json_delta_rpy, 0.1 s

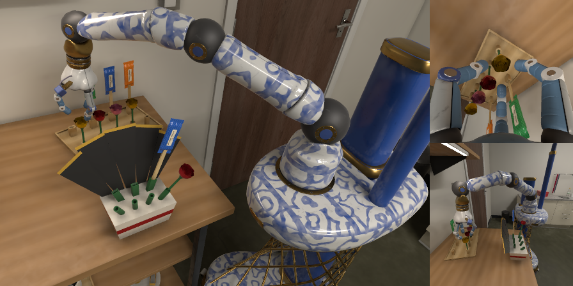R 539 -449 161, 7 -6 -100, 31 -95 8, 50, tips 0 -33 147, 29 16 146, -28 17 147. Base. Camera 663 442 762, -44 -65 -62, -87 47 12

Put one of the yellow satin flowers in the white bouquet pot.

{"arm": {"position": {"x": 0.4, "y": -0.7, "z": -1.2}, "rotation": {"roll": -0.1, "pitch": 0.1, "yaw": -0.2}}}
